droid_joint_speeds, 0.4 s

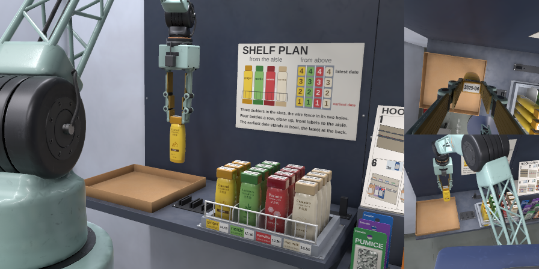R joints -19 39 87 1 54 19, 835 285 265, 0 1 -100, 0 -100 -1, 49. Torso joints 160. Base. Camera -309 -500 453, 84 51 -18, 52 -86 2

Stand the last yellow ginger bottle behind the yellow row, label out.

[0.25, -0.13, 0.28, 0.00, -0.15, -0.25, 0.76, 0.000, 0.000, 0.000, 0.000]
